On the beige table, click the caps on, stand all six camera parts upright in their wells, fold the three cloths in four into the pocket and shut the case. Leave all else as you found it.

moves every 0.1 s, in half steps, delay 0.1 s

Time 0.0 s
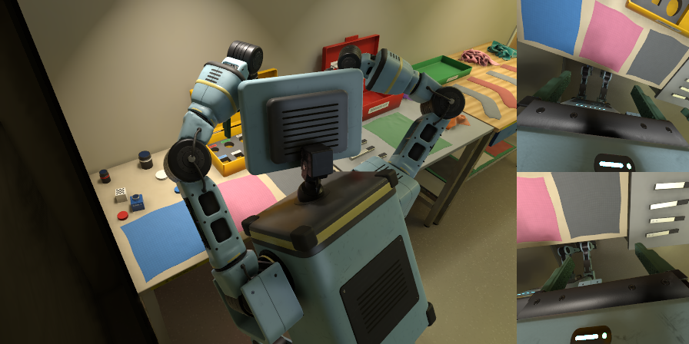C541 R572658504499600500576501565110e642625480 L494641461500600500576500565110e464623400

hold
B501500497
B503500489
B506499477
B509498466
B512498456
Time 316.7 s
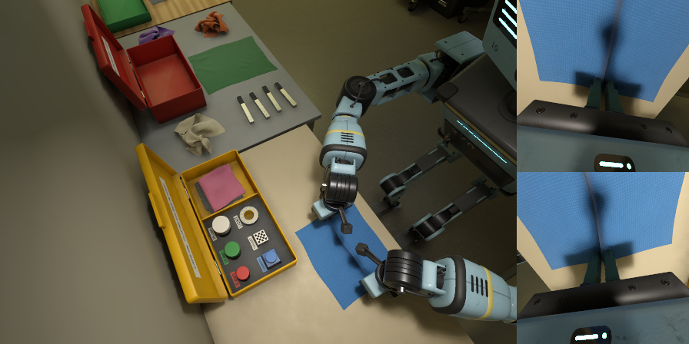C560 R547712325500600500411500454008e567656401 L571711278500600500589500546009e646659259

hold
L499504498
R500508500499500498505 L499504498499500498505
R500508500499500498495 L499504498499500498495
hold
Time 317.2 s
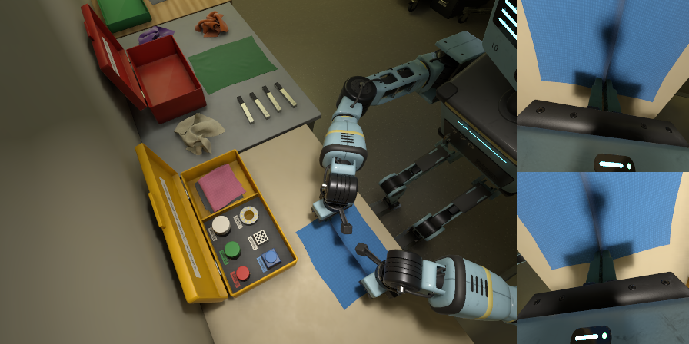C560 R547712325500600500411500454002e567656401 L571712278500600500589500546002e646658260

hold
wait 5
R500504500 L498500501
R501498502 L498496501
R501490502 L500486500
R501478502 L501476502
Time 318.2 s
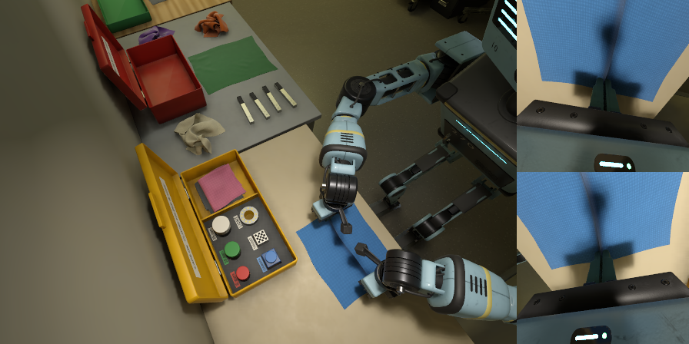C560 R547711326500600500411500454001e567655401 L571710278500600500589500546002e646658260

R502466501 L502466501
R502460501e502474501 L502462501
R502458501e503474503 L502460501
R503456503e502474501 L501458504
R503458503 L504456505
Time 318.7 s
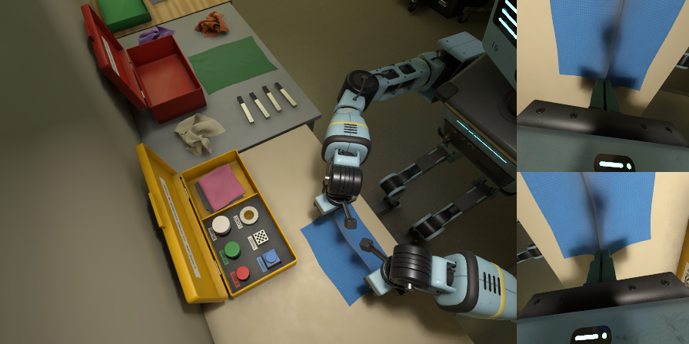C560 R548700326500600500411500454001e568649401 L572700279500600500589500546002e646653260

R502458501500498500500 L506456505500498500500
R504458501500496500500 L507458504500496500500
R504458501500496500500 L511462507502496499500
R505460503500494500500 L513460509502494499500
R505460503500492500500 L515460508500492500500e511474495
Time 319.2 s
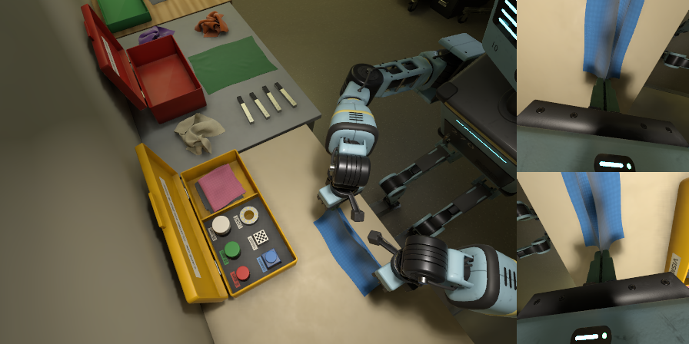C560 R549689327500600500413500451001e569644401 L574688280500600501587499549002e647648260

R505464503500492500500 L517464509500492500500
R504466501500490500500 L520464511500490500500
R501468498498486501500 L521468515500488500500
R499476496499484502500 L524476516500484500500
R496484493497480505500e505484496 L525484520499478498500
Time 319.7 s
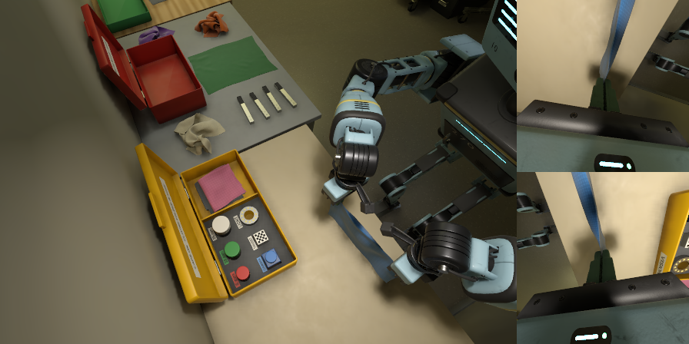C560 R549680327499600499419499442001e570640401 L580679284500600500581500558002e651643258

R494488487496474507500 L527488521499474498500
R492492486494472508500 L528492525500472500500
R491498484494470508500 L531498526502470499500
R489500484494468508500 L529498527502468499500
R490500482494468508500 L529498527500468500500
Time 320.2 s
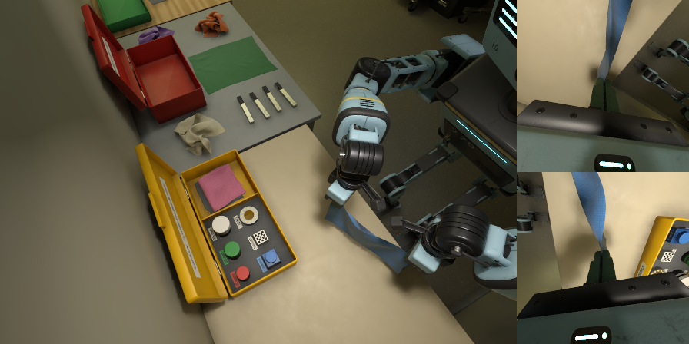C560 R547678323493600494438491422001e570639400 L588677290500600501563500578002e654642256

R490500482492470509500 L527500527500470500500
R492500480490470509500 L523500529502470499500
R493500477490470507500 L519500530502468499500e504486501
R494500475490470507500 L517500528500468500500e504488501
R494502475488470508500 L515500529500468500500e501494502
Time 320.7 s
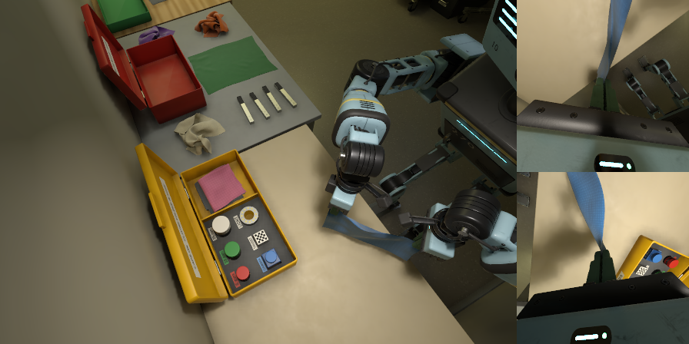C560 R545678317489598483463480409001e570640400 L594677298499600500537500593002e656640255

R496504474488470508500 L512502528500470500500e499496502
R496502474487470506500 L511502528500470500500e495492506
R498502471487470506500 L511502528500468500500
R498502471487470506500 L509504529501468502500
R500504471487470506500 L507504529501470502500
